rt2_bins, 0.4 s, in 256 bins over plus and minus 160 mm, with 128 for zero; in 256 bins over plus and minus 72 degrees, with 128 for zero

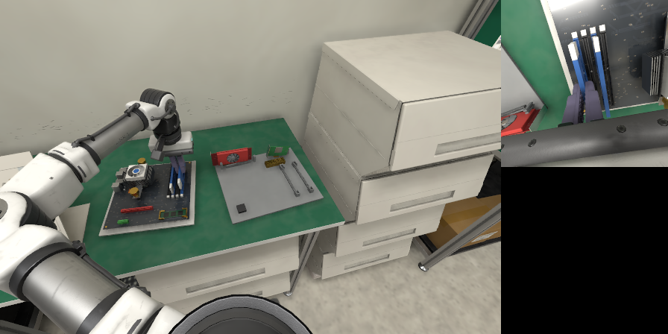R 763 155 69, -1 -2 -100, -4 100 -2, 5. Base. Camera 250 -8 595, 69 -7 -72, -10 -99 0

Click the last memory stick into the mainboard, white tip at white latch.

0 128 128 126 128 128 127 255 128 128 128
